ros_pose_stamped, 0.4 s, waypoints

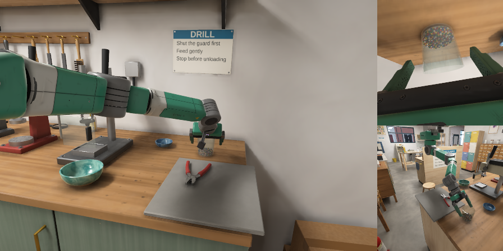R 768 -172 926, 70 10 -71, -14 99 0, 110. Camera -121 -289 1239, 94 21 -26, 22 -97 3
pose: {position: {x: 0.7676, y: -0.1718, z: 0.9256}, orientation: {x: -0.063, y: 0.923, z: 0.028, w: 0.379}}
gripper: {position: 0.1100}

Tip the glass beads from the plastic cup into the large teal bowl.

pose: {position: {x: 0.7938, y: -0.1677, z: 0.9003}, orientation: {x: -0.063, y: 0.922, z: 0.028, w: 0.381}}
